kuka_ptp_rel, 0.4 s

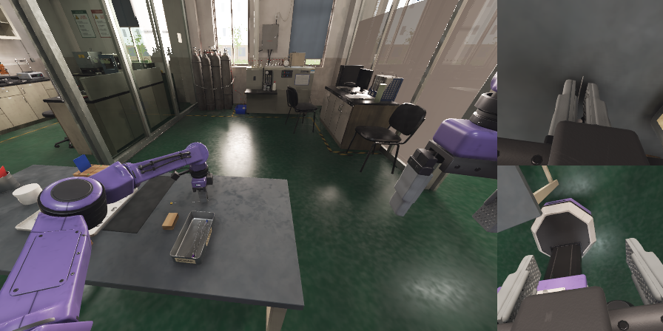R joints 170 36 49 96 15 -130 90, 378 -192 343, 0 0 -100, 0 -100 0, 94. L joints 109 44 59 67 -41 -97 -22, 613 352 17, 0 0 -100, -94 -35 0, 11. Torso joints 616. Base. Camera 136 24 533, 81 23 -54, 27 -96 0

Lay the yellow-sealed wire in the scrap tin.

R: PTP_REL {A1 -0.04, A2 -0.07, A3 0.01, A4 -0.06, A5 0.01, A6 0.00, A7 -0.01}
L: PTP_REL {A1 -0.15, A2 0.06, A3 -0.17, A4 0.15, A5 -0.19, A6 0.45, A7 -0.14}
